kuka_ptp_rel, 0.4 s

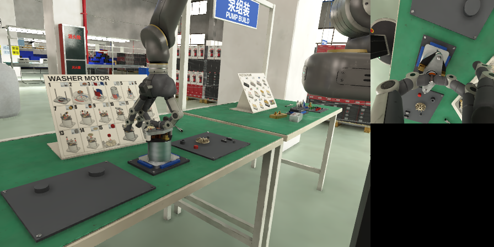R joints -10 44 -12 109 7 37 -21, 560 -2 113, -4 0 -100, 100 -3 -4, 5, tips 0 -16 153, 30 102 172, 0 13 155, -30 102 173. Torso joints 880. Base. Camera 184 688 328, 37 -90 -24, -92 -39 5

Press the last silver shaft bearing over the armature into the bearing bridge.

PTP_REL {A1 0.17, A2 0.53, A3 0.17, A4 -0.19, A5 0.20, A6 -0.39, A7 0.00}
GRIP(0.0)
SET_index({index_x 0.0, index_y -3.8, index_z 2.9})
SET_ring({ring_x 0.0, ring_y -4.2, ring_z 1.2})
